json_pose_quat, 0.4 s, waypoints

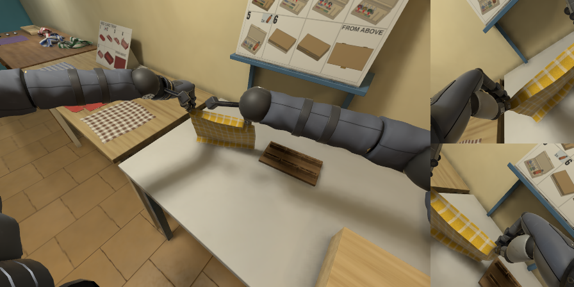R 635 46 200, 32 -1 -95, 95 8 31, 0, tips 13 38 125, 20 49 125, 3 51 125, -12 47 122, -27 49 110. L 655 251 199, 31 -5 -95, -91 26 -31, 0, tips 16 -38 125, 22 -51 126, 5 -49 124, -13 -47 122, -28 -49 109. Base. Head 15 44. Camera 130 21 564, 69 18 -70, 26 -97 0
{"right": {"position": [0.635, 0.046, 0.200], "rotation": [0.121, 0.668, 0.726, 0.105], "gripper": 0.000, "thumb": [0.013, 0.038, 0.125], "index": [0.020, 0.049, 0.125], "middle": [0.003, 0.051, 0.125], "ring": [-0.012, 0.047, 0.122], "little": [-0.027, 0.049, 0.110]}, "left": {"position": [0.655, 0.251, 0.199], "rotation": [0.109, -0.598, 0.786, -0.115], "gripper": 0.000, "thumb": [0.016, -0.038, 0.125], "index": [0.022, -0.051, 0.126], "middle": [0.005, -0.049, 0.124], "ring": [-0.013, -0.047, 0.122], "little": [-0.028, -0.049, 0.109]}, "base": [0.000, 0.000, 0.000], "head": [0.260, 0.768]}

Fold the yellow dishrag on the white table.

{"right": {"position": [0.596, 0.052, 0.233], "rotation": [0.143, 0.674, 0.715, 0.118], "thumb": [0.019, 0.070, 0.110], "index": [0.020, 0.036, 0.118], "middle": [0.005, 0.044, 0.121]}, "left": {"position": [0.622, 0.257, 0.232], "rotation": [0.127, -0.586, 0.789, -0.132], "thumb": [0.019, -0.068, 0.110], "index": [0.019, -0.033, 0.118], "middle": [0.005, -0.042, 0.121], "ring": [-0.013, -0.048, 0.122]}, "head": [0.257, 0.768]}
